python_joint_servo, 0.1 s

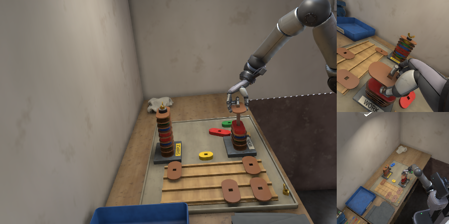R joints 152 10 -79 125 88 -60 -85, 286 -459 182, 29 33 -90, 72 -69 -2, 30, tips 13 10 105, 13 68 106, 5 36 62, -8 34 56. Torso joints 735. Base. Camera 1143 164 622, -59 -72 -38, -74 66 -11
arm.servo_j([2.658, 0.166, -1.377, 2.186, 1.535, -1.054, -1.478])
arm.gripper.move(0.030)
arm.move_thumb(0.013, 0.010, 0.105)
arm.move_index(0.013, 0.068, 0.106)
arm.move_middle(0.005, 0.036, 0.062)
arm.move_ring(-0.008, 0.034, 0.056)
torso.move(0.735)
base.move(0.000, 0.000, 0.000)

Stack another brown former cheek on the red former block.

arm.servo_j([2.658, 0.164, -1.377, 2.188, 1.535, -1.054, -1.477])
arm.gripper.move(0.029)
arm.move_middle(0.005, 0.036, 0.063)
arm.move_ring(-0.008, 0.034, 0.055)
